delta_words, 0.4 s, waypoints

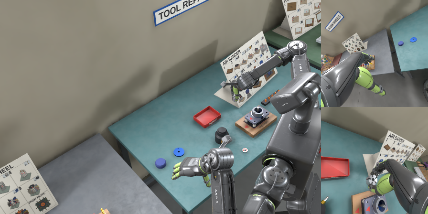R 288 1229 1323, 0 100 1, -5 -1 100, 27, tips 14 23 124, 24 65 126, 7 66 125, -10 43 56, -22 42 51. L 22 1017 678, 0 100 0, 86 0 -51, 96, tips 15 12 123, 21 -106 124, 4 -106 125, -13 -107 122, -28 -104 102. Base. Camera 2266, -7 69 72, 100 10 0

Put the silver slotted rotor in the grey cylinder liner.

R left 1 near 1 tipaway 0 close 14t502513497i499492498m500494498r500500500l500500500 L left 1 down 1 tipaway 0t500500500 B468540394
